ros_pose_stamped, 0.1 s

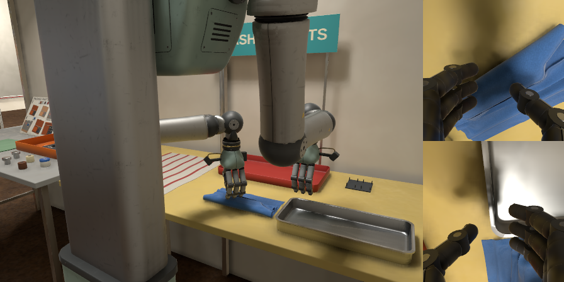R 511 -162 890, 1 0 -100, -100 -3 -1, 37, tips 0 -28 145, 23 26 146, 0 26 146, -23 26 146. L 403 56 865, -1 0 -100, 62 78 0, 38, tips 0 29 145, 23 -26 147, 0 -27 146, -23 -27 147. Base. Camera -428 -439 1281, 80 55 -24, 56 -83 -2
right_pose: {position: {x: 0.5114, y: -0.1617, z: 0.8896}, orientation: {x: -0.719, y: 0.695, z: -0.003, w: 0.001}}
right_gripper: {position: 0.0366}
right_thumb: {thumb_x: 0.0000, thumb_y: -0.0280, thumb_z: 0.1447}
right_index: {index_x: 0.0230, index_y: 0.0263, index_z: 0.1463}
right_middle: {middle_x: 0.0000, middle_y: 0.0263, middle_z: 0.1463}
right_ring: {ring_x: -0.0230, ring_y: 0.0264, ring_z: 0.1462}
left_pose: {position: {x: 0.4031, y: 0.0557, z: 0.8654}, orientation: {x: -0.329, y: -0.944, z: 0.000, w: 0.004}}
left_gripper: {position: 0.0376}
left_thumb: {thumb_x: 0.0000, thumb_y: 0.0285, thumb_z: 0.1452}
left_index: {index_x: 0.0230, index_y: -0.0264, index_z: 0.1469}
left_middle: {middle_x: 0.0000, middle_y: -0.0268, middle_z: 0.1465}
left_ring: {ring_x: -0.0230, ring_y: -0.0272, ring_z: 0.1465}
base: {forward: 0.0000, left: 0.0000, turn_left: 0.000}

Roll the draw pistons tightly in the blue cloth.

right_pose: {position: {x: 0.5112, y: -0.1619, z: 0.8896}, orientation: {x: -0.719, y: 0.695, z: -0.003, w: 0.001}}
right_gripper: {position: 0.0372}
right_thumb: {thumb_x: 0.0000, thumb_y: -0.0287, thumb_z: 0.1448}
right_index: {index_x: 0.0230, index_y: 0.0264, index_z: 0.1463}
right_middle: {middle_x: 0.0000, middle_y: 0.0269, middle_z: 0.1461}
right_ring: {ring_x: -0.0230, ring_y: 0.0265, ring_z: 0.1461}
left_pose: {position: {x: 0.4009, y: 0.0553, z: 0.8607}, orientation: {x: -0.330, y: -0.944, z: 0.001, w: 0.004}}
left_gripper: {position: 0.0381}
left_thumb: {thumb_x: 0.0000, thumb_y: 0.0287, thumb_z: 0.1452}
left_index: {index_x: 0.0230, index_y: -0.0265, index_z: 0.1469}
left_middle: {middle_x: 0.0000, middle_y: -0.0272, middle_z: 0.1468}
left_ring: {ring_x: -0.0230, ring_y: -0.0274, ring_z: 0.1466}
base: {forward: -0.0001, left: 0.0000, turn_left: 0.000}
